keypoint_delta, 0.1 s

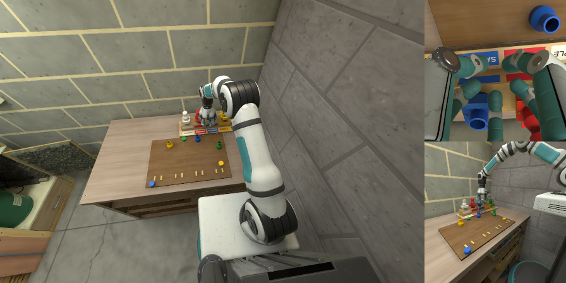R -28 727 677, 0 100 0, -62 0 78, 36, tips 0 -26 146, 24 -7 147, 15 21 147, -15 21 147, -24 -8 146. Base. Head -7 54. Camera 876, 0 81 58, 100 0 0

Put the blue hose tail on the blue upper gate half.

R459513477496500501502501495t500501500i500500500m500500500r500500500l500500500
